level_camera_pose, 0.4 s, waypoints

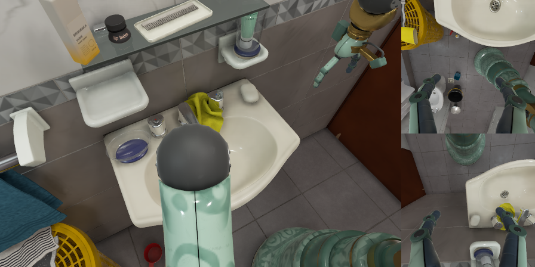R 255 360 372, -1 100 2, -89 0 -45, 74, tips 0 -43 97, 0 42 97. L -15 372 110, -1 100 3, 88 -1 47, 73, tips 0 42 97, 0 -41 97. Camera 608, -3 83 55, 100 4 0
R564590343499600502411500455074t500500500i500500500 L496593277499600503588499547073t500500500i500500500

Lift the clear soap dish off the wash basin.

R558600350492599514408499461069t500502499i500497499 L488607284489595530579490561046t500489500i500517500
